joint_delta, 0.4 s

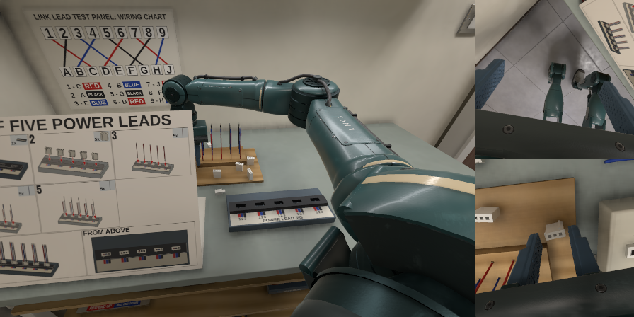R joints 97 45 -97 78 96 -89 -117, 546 -287 50, 0 0 -100, 51 86 0, 32. L joints 140 38 -120 85 -53 98 -141, 460 233 269, 0 0 -100, 0 -100 0, 110. Torso joints 259. Base. Head -43 35. Camera 94 -60 404, 60 -55 -58, -68 -73 0

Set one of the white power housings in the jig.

R486501498502493514501500
